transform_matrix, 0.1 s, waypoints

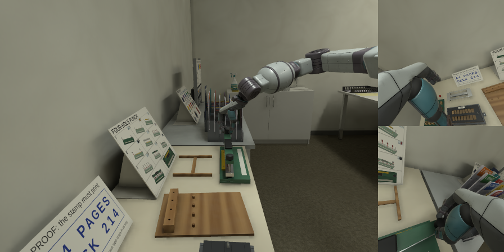R 583 -643 121, 2 1 -100, 53 -85 0, 21, tips 21 36 153, 34 78 154, 9 77 154. L 724 149 590, 0 0 -100, -99 -12 0, 119, tips 22 14 152, 30 -130 154, 6 -130 154. Camera 868 541 479, -7 -96 -26, -100 8 -4
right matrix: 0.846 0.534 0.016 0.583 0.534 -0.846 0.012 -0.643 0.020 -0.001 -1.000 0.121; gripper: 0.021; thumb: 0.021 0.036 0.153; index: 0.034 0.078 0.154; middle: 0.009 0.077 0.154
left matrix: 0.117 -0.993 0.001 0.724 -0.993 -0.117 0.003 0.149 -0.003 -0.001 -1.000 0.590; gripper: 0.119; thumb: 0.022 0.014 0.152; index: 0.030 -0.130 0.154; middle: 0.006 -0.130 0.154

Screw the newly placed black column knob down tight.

right matrix: 0.998 0.065 0.012 0.586 0.065 -0.998 -0.001 -0.644 0.012 0.002 -1.000 0.123; gripper: 0.007; thumb: 0.024 0.049 0.150; index: 0.033 0.074 0.153; middle: 0.009 0.075 0.153
left matrix: 0.117 -0.993 0.000 0.725 -0.993 -0.117 0.002 0.149 -0.002 0.000 -1.000 0.590
